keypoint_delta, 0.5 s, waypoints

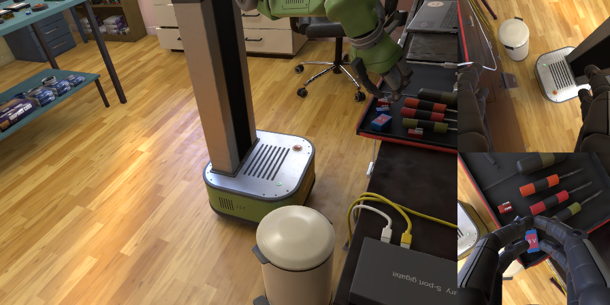R 288 389 654, 45 87 19, 50 -7 -87, 0, tips 18 -6 148, 18 7 148, -18 15 146, -18 -14 146. L 315 324 1105, -46 80 -38, -68 -5 73, 126, tips 18 74 147, 18 -74 147, -18 -74 147, -18 74 147. Camera 1262, -9 61 79, 99 15 0

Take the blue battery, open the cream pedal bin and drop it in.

R500507500487501525515497474t500483499i500517499m500510500r500490500 L500500500500500500500500500
